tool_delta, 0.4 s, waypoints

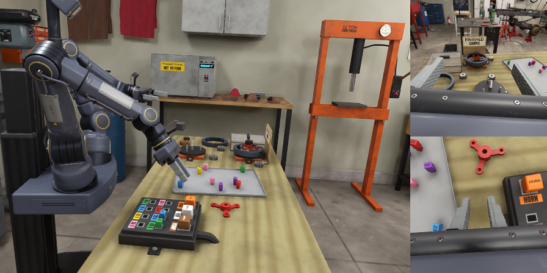R -47 381 952, 59 80 -9, -14 -1 -99, 27. L -209 207 1551, 97 7 -25, -25 6 -97, 110. Base. Camera 472, 1 25 97, 100 -5 0

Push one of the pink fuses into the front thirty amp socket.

R510344513497501506500 L500500501 B500500500
